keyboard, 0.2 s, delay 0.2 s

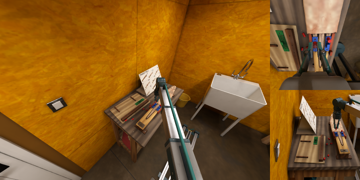R 224 658 669, 0 100 0, 76 0 -65, 11. Base. Camera 788, 0 62 79, 100 0 0

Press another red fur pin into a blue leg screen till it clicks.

> f4 x11
